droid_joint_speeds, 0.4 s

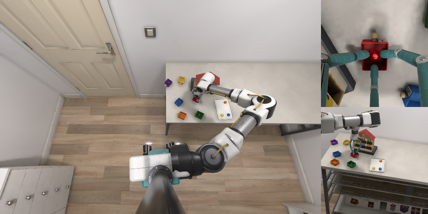R joints 86 61 -117 104 79 -61 -68, 517 -377 39, 0 0 -100, -41 91 0, 24, tips 0 -18 199, 16 10 199, -17 9 199. Torso joints 502. Base. Camera 32 -16 1151, 36 -3 -93, -9 -100 -1

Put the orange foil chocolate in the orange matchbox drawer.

[0.03, 0.02, 0.01, 0.03, 0.02, -0.04, -0.01, 0.83, 0.000, -0.011, 0.000, 0.008, 0.003, 0.000, -0.009, 0.005, 0.000, 0.000, 0.000, 0.000, 0.000]
